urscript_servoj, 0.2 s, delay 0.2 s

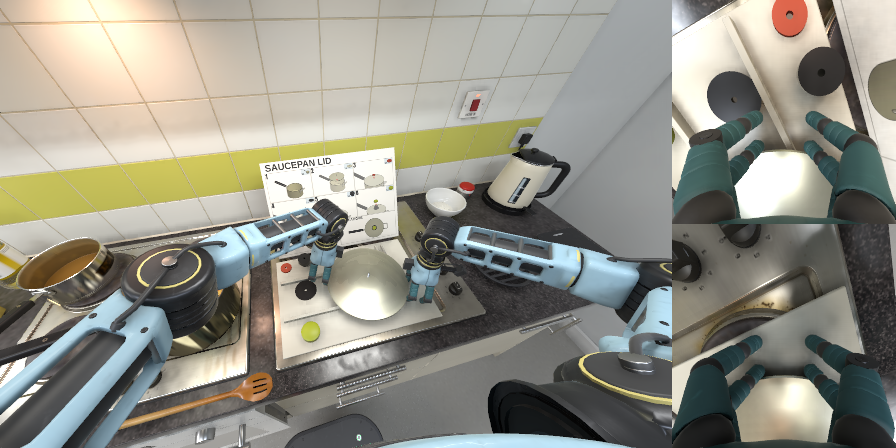R joints 37 75 -59 117 -111 78 67, 382 -323 41, 0 0 -100, -90 44 0, 44, tips 19 -30 131, 19 30 131, -19 31 131, -19 -30 131. L joints 81 -15 -107 45 -92 78 36, 501 -80 51, 4 11 -99, 90 -44 -1, 43, tips 19 30 131, 19 -30 131, -19 -30 131, -19 31 131. Torso joints 817. Base. Camera 131 -24 618, 68 -18 -71, -26 -97 0
servoj([0.6531, 1.3027, -1.0309, 2.0436, -1.9327, 1.3618, 1.1717]) # right
rq_move(156) # right
set_thumb([0.019, -0.030, 0.131]) # right
set_index([0.019, 0.030, 0.131]) # right
set_middle([-0.019, 0.031, 0.131]) # right
set_ring([-0.019, -0.030, 0.131]) # right
servoj([1.4093, -0.2603, -1.8590, 0.7872, -1.5971, 1.3597, 0.6305]) # left
rq_move(156) # left
set_thumb([0.019, 0.030, 0.131]) # left
set_index([0.019, -0.030, 0.131]) # left
set_middle([-0.019, -0.030, 0.131]) # left
set_ring([-0.019, 0.031, 0.131]) # left
set_torso([0.817])
set_base([0.000, 0.000, 0.0000])

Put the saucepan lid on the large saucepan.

servoj([0.6408, 1.3832, -0.9952, 2.0887, -1.8387, 1.2606, 1.1360]) # right
rq_move(154) # right
set_middle([-0.019, 0.029, 0.130]) # right
servoj([1.4339, -0.1758, -1.7965, 0.8866, -1.5474, 1.3442, 0.6213]) # left
rq_move(155) # left
set_ring([-0.019, 0.029, 0.131]) # left
set_base([0.000, 0.000, 0.0002])
